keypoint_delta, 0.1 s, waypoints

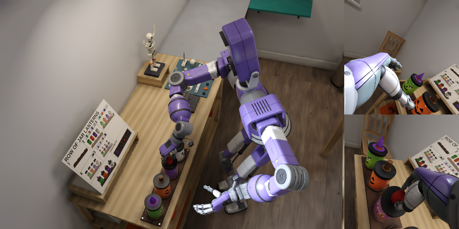R -96 1388 841, 0 100 -1, -91 0 -42, 18, tips 15 23 124, 15 67 125, 6 45 62, -10 43 55. L 62 1336 598, -82 38 44, 47 0 88, 96, tips 15 9 124, 21 -103 125, 4 -103 125, -12 -103 121. Base. Camera 1552, -4 77 64, 100 6 0

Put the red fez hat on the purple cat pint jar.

R500502499487500496513500508t500501500i500499500m500500500r500499501 L500501502497499497500499495t500500500i500499500m500500501r500501501 B500500500
